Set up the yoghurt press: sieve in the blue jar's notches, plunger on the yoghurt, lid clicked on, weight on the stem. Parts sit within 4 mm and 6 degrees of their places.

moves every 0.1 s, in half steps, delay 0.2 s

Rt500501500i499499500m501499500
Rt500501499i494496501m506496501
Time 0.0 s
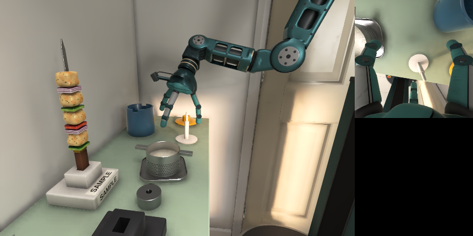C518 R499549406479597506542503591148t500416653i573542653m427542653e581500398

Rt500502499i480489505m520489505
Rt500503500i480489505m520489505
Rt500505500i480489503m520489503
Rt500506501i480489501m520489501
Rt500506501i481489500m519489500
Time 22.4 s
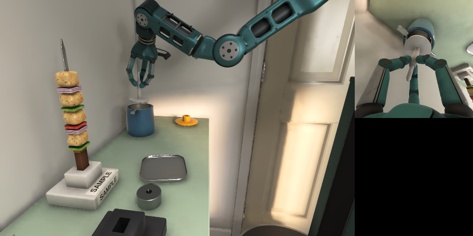C518 R464524434475596508495507400011t500485652i512507652m489507652e538496402

Ri491493495m508494496
Rt500508496i491493495m508494495
R500508500502500502500i491493495m508494495
R502518500502500504500i491493495m508494495
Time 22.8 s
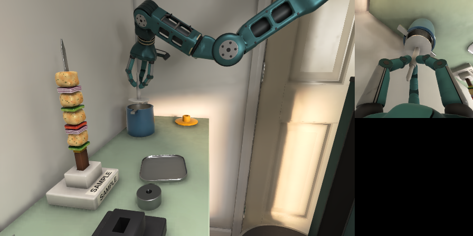C518 R464524434474596508495507400012t500485653i512507653m488507652e538496402

R502528500i491493494m508494495
R500534500i491493494m508494495
R500538500i491493494m508494495
R500534500i491493495m508494496
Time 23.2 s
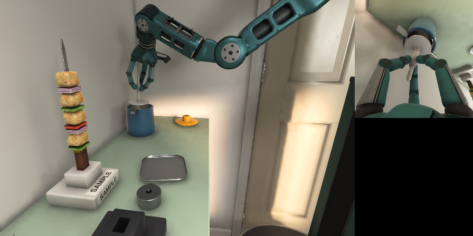C518 R464529434473596509495508400012t500485652i512507652m488507652e540499401

R500528500i491493495m508494496
R500520500i491493495m508494496
R502510500i491492494m508494495
Ri491492494m508494495
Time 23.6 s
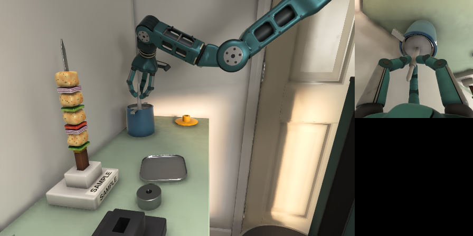C518 R464536434473596509495508400012t500485652i512507652m488507652e542500401

R500502500502500500500i491492495m508494495
Ri492492495m508494496
Ri492492495m508494496
Rt500507497i493494496m507495497
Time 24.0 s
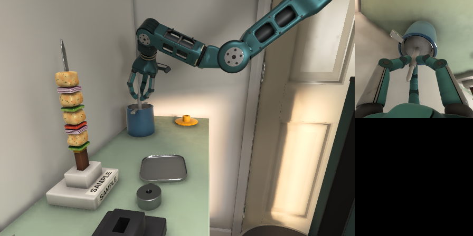C518 R464536434473596510495509400012t500485652i512507652m488507652e542501401

R500500500t500502499i498498499m502498499
R500498500t500499500i501500500m499500500
Rt500499500i501501500
R500498500t500498500i502501500m498501500
R500486500t500498500i502501500
R500470500t500495500i505503500m494503500
R500446500t500490500i509505500m490506500
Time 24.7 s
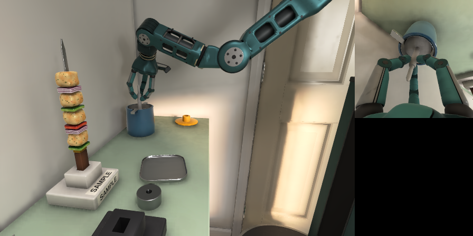C518 R464536434473596510495509400016t500482653i514508653m486508653e542500401

R504430502t500485500i513508500m486508500
R521420506500502500500t500483500i516509500m484509500
R542422514502506500500i513507500m488507500
R567452524502506500500
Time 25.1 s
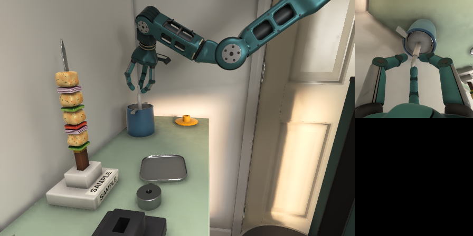C518 R465524435473596510495509401041t500470653i524514653m475514653e539497401

R584490536502504500500
R585528544502504498500t500499500
R575552547502506498500
R567568546502506496500
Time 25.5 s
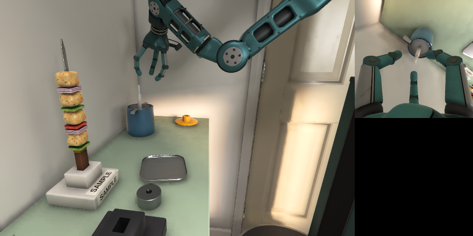C518 R480516440472595512492510401062t500461653i534520653m466520653e547505404

R563572544502504496500
R562572542502504496500
R562570542502504496500
R562568540502504496500
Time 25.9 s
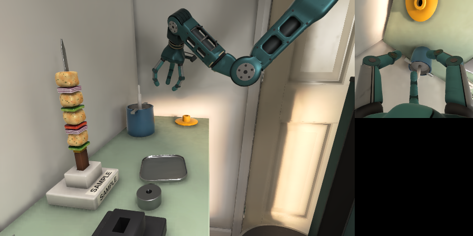C518 R494530450475596514488512401063t500460653i534520653m466520653e560515407

R558566539500504496500
R549558533500504496500
R541546526500502496500
R528532517
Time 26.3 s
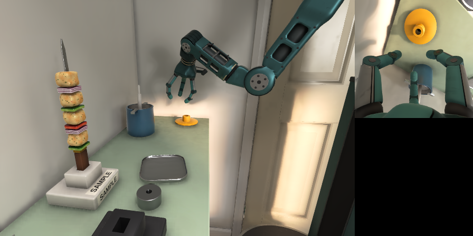C518 R507545459478596515486512402063t500460653i535520653m466520653e571520407

R519520510500502498500
R509510505
R502504502
R500500500
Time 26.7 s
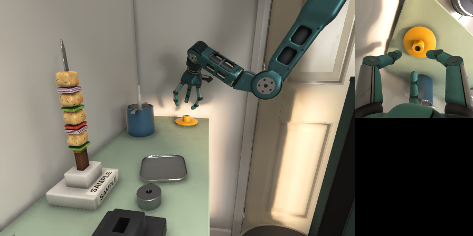C518 R512551462480597515485512402063t500460653i535520653m466520653e575522407

hold
R500500500t500503500i497498500m503498500
R500510500500498500500t500506500i495497500m505497500
R502522500
R502538500t500506500i495497500m505497500
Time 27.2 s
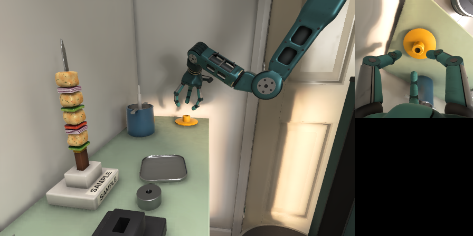C518 R512551462480597515485512402060t500462653i533519653m467519653e575522407

R500548500t500506500i495497500m505497500
R500550500t500506500i495497500m505497500
R500542500t500506500i495497500m505497500
R500530500t500506500i495497500m505497500
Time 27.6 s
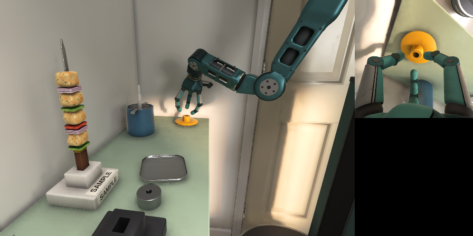C518 R513560462480597515485512402045t500470653i527516653m473515653e577523405

R500520500t500506500i495497500m505497500
Rt500501500i495497500m505497500
Rt500502499i498499499m502499499
Rt500513494i485491492m516491492
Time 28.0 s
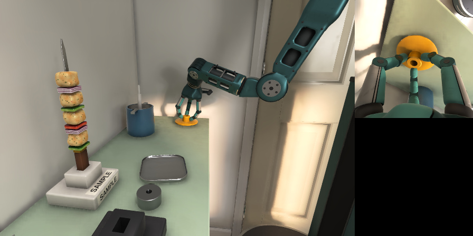C518 R513565462480597515485512402034t500476653i522513653m478513653e578524405

Rt500525487i472484482m529483481
R500502500t500525488i471483482m530483481
Rt500522490i475485485m526485484
hold
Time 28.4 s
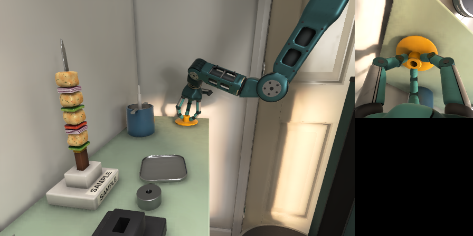C518 R513566462480597515485512402030t500477652i520512651m480512652e578524405

hold
hold
R500488500
R496472498500498500500
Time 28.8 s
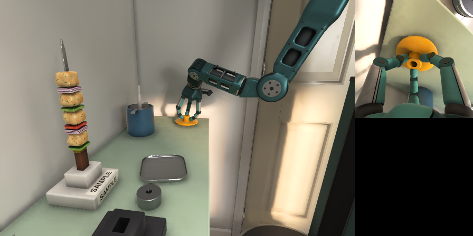C518 R513566462480597515485512402030t500478652i520512651m480512652e578524405

R485450491502496500500
R472436483500492500500
R462424478500488500500t500524487i472483482m529483480
R455414474500488498500t500527485i468482479m532481477
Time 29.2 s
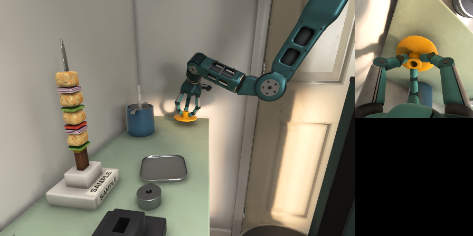C518 R510557460480597514488512401030t500478652i520512651m480512652e575522406

R453410470500488498500t500529483i466480476m535479474
R453410470498486500500
R451410469498486500500
R449412469500486498500
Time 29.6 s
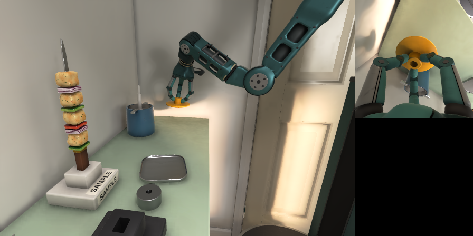C518 R500538454479597512498512401029t500478652i520512651m480511651e565517407

R447414469500488498500
R445416467498488500500
R440422466498488500500
R436430464500488500500
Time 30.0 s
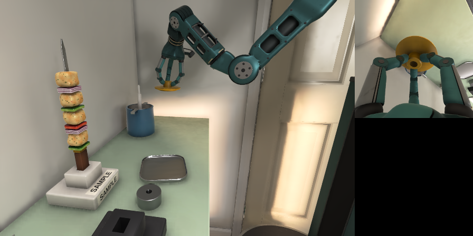C518 R489520447479597510507512401029t500478652i520512651m480511651e551507408

R428450461500488500500
R422472457500488500500
R428498463500490500500
R443516469498492500500
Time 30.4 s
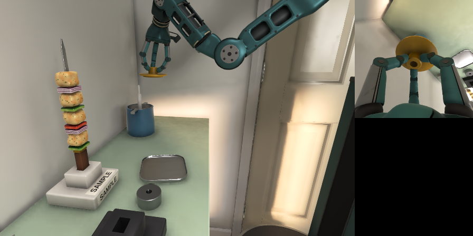C518 R474509439479597508516511402029t500478652i520512651m480511651e539496406

R464522479498494500500
R481516490500496502500
R491508495
hold
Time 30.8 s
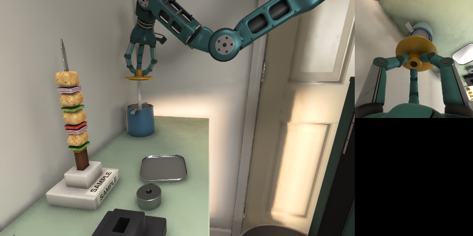C518 R465512434479598506521511403029t500478652i520512651m480511651e536493403

R500500500
hold
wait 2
R500506504500500498500
R501514506502500496500
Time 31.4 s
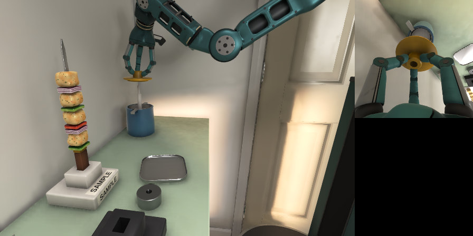C518 R464513434478597506521511403029t500478652i520512651m480511651e536493403

R500526504502500496500
R500538500
R500544500
R500544500
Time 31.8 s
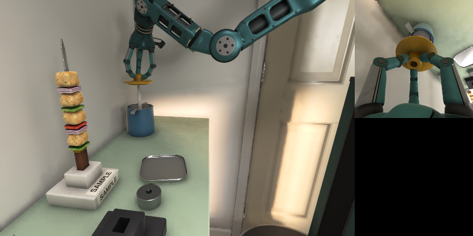C518 R464518435481598507521511403029t500478652i520512651m480511651e537494403

R502542500
R502544500
R500544500
R500544500
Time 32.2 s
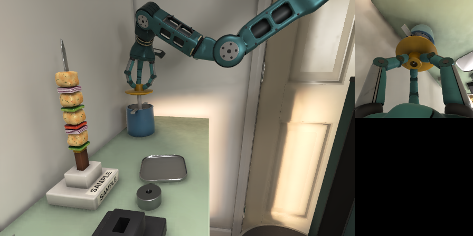C518 R464528435481598507521511403029t500478652i520512651m480511651e540498402

R500544498
R500542498
R502540500
R502536500
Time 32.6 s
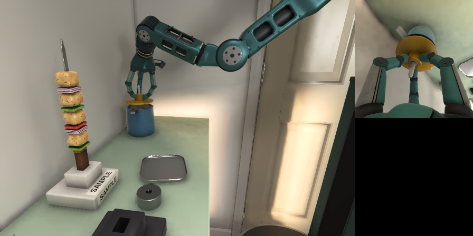C518 R464537435481598507521511403029t500478652i520512651m480511651e542500402

R500530500
R502532500
R502532500
hold
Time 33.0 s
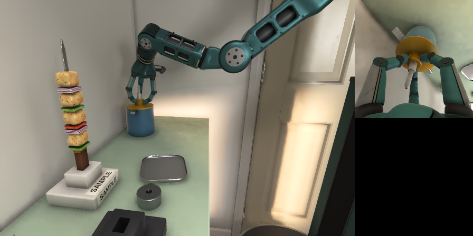C518 R464540435479597508521512403029t500478651i520512651m480511651e542501402

hold
R502520500
R502510500
R502502500
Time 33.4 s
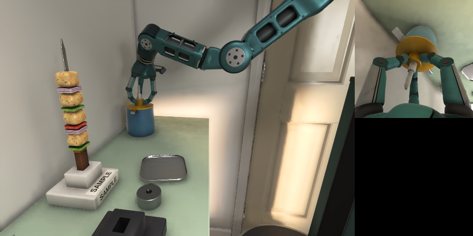C518 R464540435479598508521512403029t500478651i520511651m480511651e543501402

R502494500
R502494500
Ri466480475
R502494500
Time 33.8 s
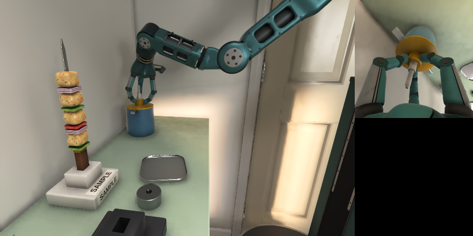C518 R464540435481598507521511403029t500478651i520512651m480511651e542501402

hold
Rt500522489i473484483m528484483
R502496500t500508497i490494496m510494496
Rt500499500i500500501m500500501
R502498500t500499500i501500500m499500500
Rt500499499i501501499m499501499
Rt500499499i501501499m499501499
